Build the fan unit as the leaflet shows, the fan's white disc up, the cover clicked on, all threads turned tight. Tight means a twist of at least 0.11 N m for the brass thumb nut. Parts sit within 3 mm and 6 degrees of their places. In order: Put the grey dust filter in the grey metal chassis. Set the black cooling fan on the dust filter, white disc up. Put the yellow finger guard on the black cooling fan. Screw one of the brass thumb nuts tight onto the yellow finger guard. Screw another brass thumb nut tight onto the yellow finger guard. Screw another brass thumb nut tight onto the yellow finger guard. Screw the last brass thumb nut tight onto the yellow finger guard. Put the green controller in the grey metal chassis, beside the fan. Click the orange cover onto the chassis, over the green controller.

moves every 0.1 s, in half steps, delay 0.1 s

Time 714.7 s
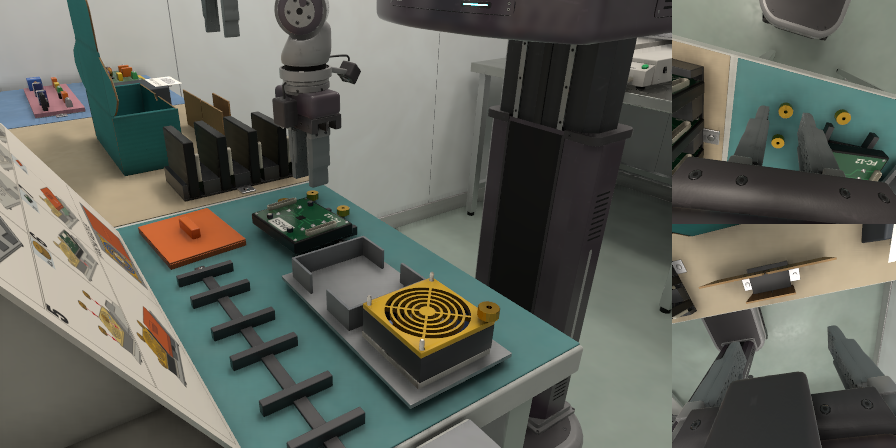C526 R445531523501600500448500586094e489421513 L489574432500600501557501418034e512452429

L504526500
L503512499499500502477
hold
L503498499500500500500
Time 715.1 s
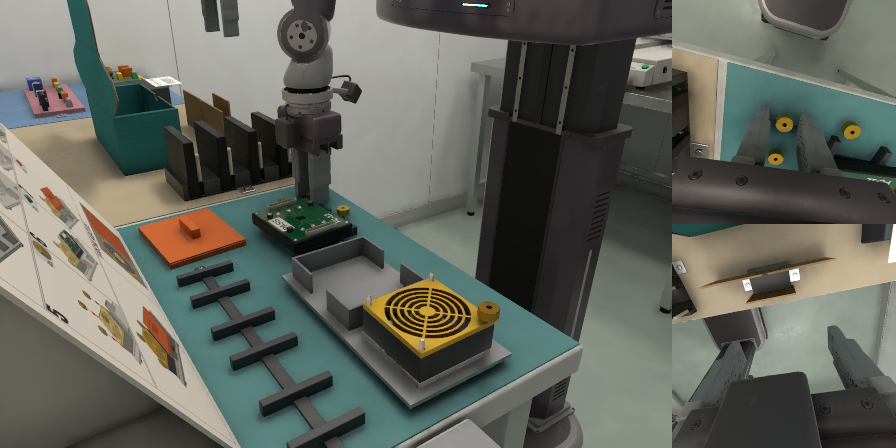C526 R445531523501600500448500586094e489421513 L489579432499600500557500418017e511456429

hold
L502498501500500500493
hold
hold
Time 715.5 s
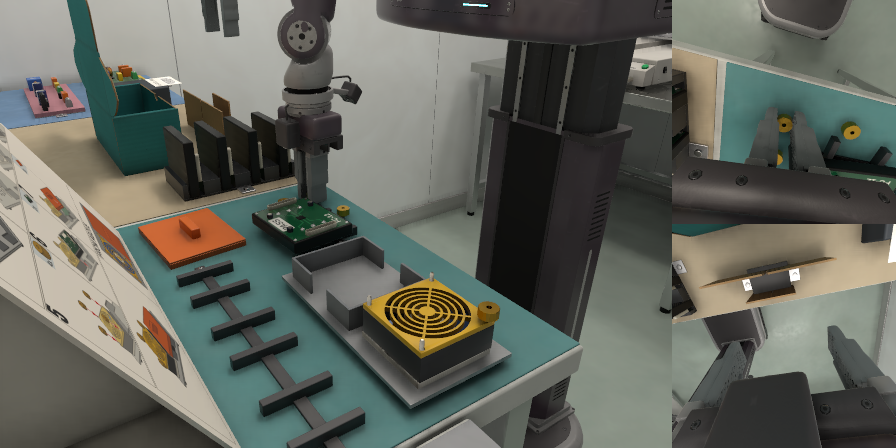C526 R445531523501600500448500586094e489421513 L489579432500600500557500418016e511456429

L502476495500496500500
L504454486500488500500
L509448460500462500500
L514458434500434500500
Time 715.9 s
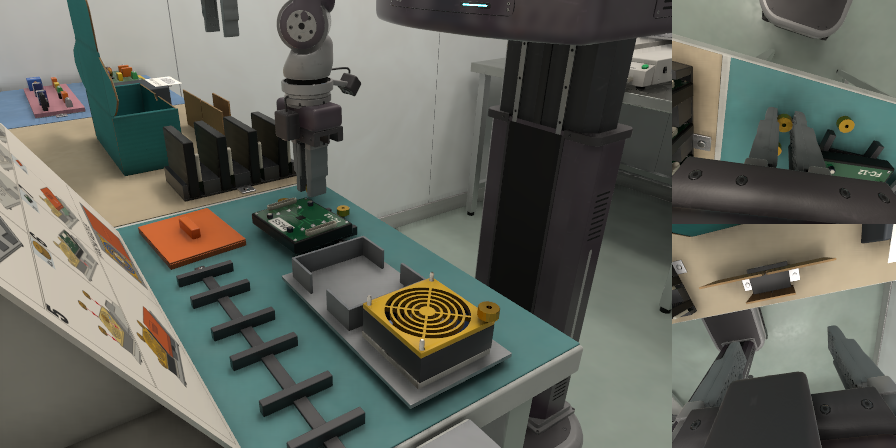C526 R445531523501600500448500586094e489421513 L489574430499600500563501422016e513449426

L519470412500412500500
L520480402498402499500
L520486397498398499500
L521486395498396499500
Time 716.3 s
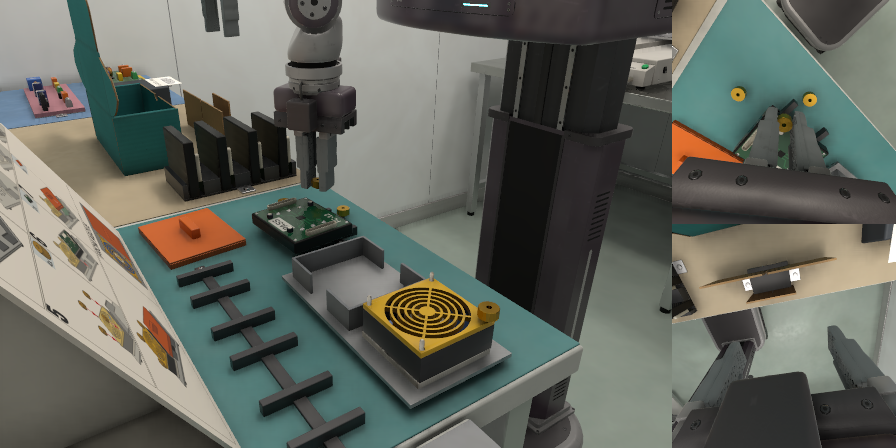C526 R445531523501600500448500586094e489421514 L493568412499600500597501474016e516444412

L522486396498396499500
L522486396498396499500
L521486395497396501500
L521486393497394501500
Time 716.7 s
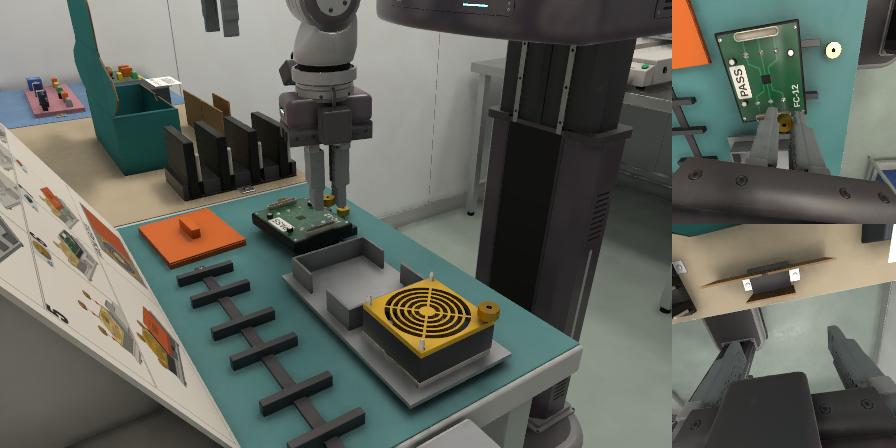C526 R445531523501600500448500586094e489421514 L496565390499600500589500546016e521443398

L521486393498396499500
L521486395500396500500
L521486395498396499500
L522486396498396499500
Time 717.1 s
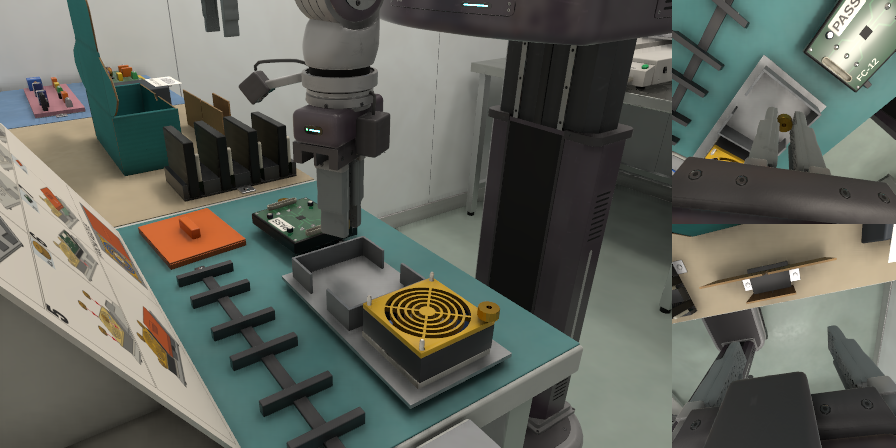C526 R445531523501600500448500586094e489421514 L500562369499600500534500594016e528443385

L521486400497400501500
L519490408497408501500
L514504434498434499500
L508518462498462499500
